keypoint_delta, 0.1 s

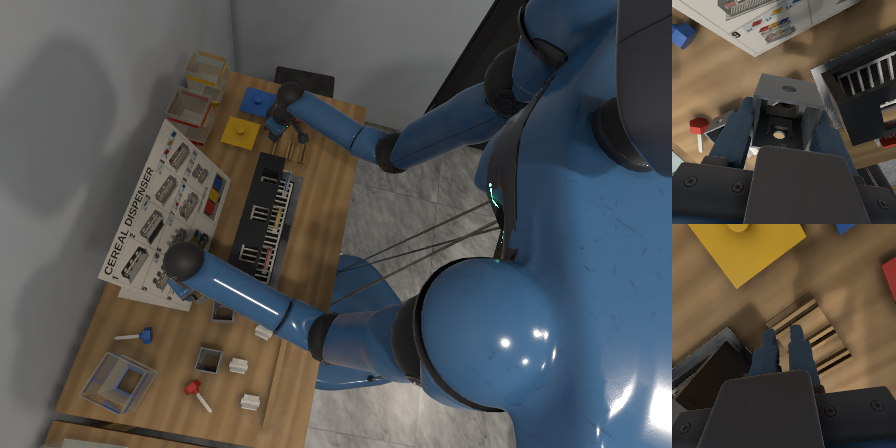R 5 1089 707, -14 98 10, 58 0 81, 14. L -154 999 205, -1 100 -1, 74 1 68, 55. Base. Camera 1179, 17 92 36, 98 -18 0

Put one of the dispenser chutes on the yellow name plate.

R500500500 L524473547487500502516501500 B500500500
